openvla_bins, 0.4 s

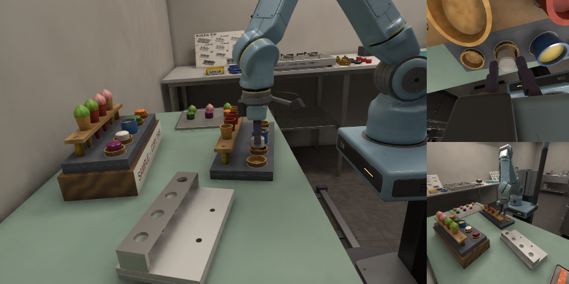R 106 -9 705, 8 93 36, 20 -37 91, 29. Base. Camera 1186, -8 -93 -37

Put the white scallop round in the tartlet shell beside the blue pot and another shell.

129 139 133 128 128 128 95 128 128 128
